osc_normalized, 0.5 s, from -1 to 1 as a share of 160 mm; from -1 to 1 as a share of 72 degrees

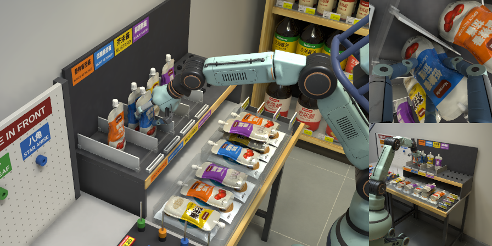R 681 127 265, 61 3 -79, 79 5 61, 54, tips 0 -35 147, 30 17 146, -31 17 147. Base. Camera 8 1260 1214, 34 -72 -60, -89 -46 4

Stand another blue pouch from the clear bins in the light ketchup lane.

[0.004, 0.001, -0.018, 0.000, 0.000, 0.000, 0.27, 0.000, 0.000, 0.000, 0.007, -0.001, 0.002, 0.000, 0.000, 0.000, 0.000, 0.000, 0.000]
